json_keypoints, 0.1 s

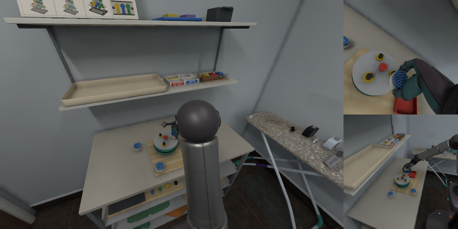R 596 -115 151, 0 0 -100, 99 -14 0, 49, tips 15 15 124, 24 79 126, 6 79 126, -10 43 56, -22 42 51. Base. Camera 26 123 741, 77 -29 -57, -35 -94 0
{"arm": {"points": [595.9, -114.8, 270.7, 561.6, -109.9, 150.8, 630.1, -119.6, 150.7], "thumb": [15.3, 15.0, 124.5], "index": [24.2, 79.4, 125.6], "middle": [6.2, 78.9, 125.5], "ring": [-10.4, 42.6, 56.0], "little": [-21.8, 41.7, 50.6]}, "base": [0.0, 0.0, 0.000]}

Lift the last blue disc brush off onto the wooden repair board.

{"arm": {"points": [533.0, -122.7, 245.3, 505.9, -118.9, 125.3, 559.5, -126.5, 125.2], "thumb": [19.3, 59.0, 109.5], "index": [21.2, 55.4, 119.6], "middle": [5.2, 58.0, 118.5], "ring": [-10.7, 42.9, 55.8], "little": [-21.2, 41.4, 51.1]}}
